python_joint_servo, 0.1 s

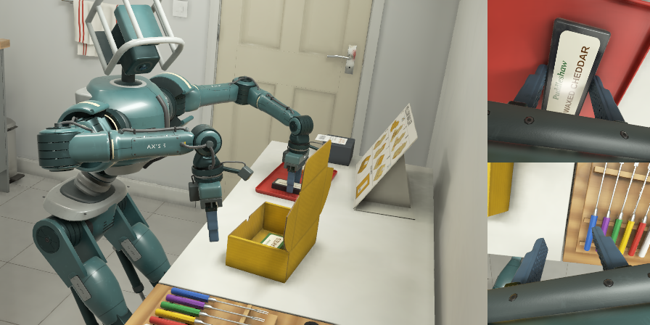R joints 127 65 -116 106 100 -86 11, 455 -335 963, 17 -1 -99, 46 -89 8, 60. L joints 91 67 -98 100 90 -83 31, 447 360 821, 0 -1 -100, -4 -100 1, 55. Torso joints 292. Base. Camera 930 -1521 1609, -31 88 -35, 93 36 9
right.servo_j([2.209, 1.139, -2.029, 1.857, 1.742, -1.498, 0.183])
right.gripper.move(0.060)
left.servo_j([1.586, 1.176, -1.710, 1.753, 1.563, -1.444, 0.536])
left.gripper.move(0.055)
torso.move(0.292)
base.move(0.000, 0.000, 0.000)

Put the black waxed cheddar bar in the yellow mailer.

right.servo_j([2.209, 1.141, -2.029, 1.858, 1.741, -1.498, 0.183])
left.servo_j([1.604, 1.177, -1.697, 1.759, 1.573, -1.471, 0.541])
left.gripper.move(0.053)
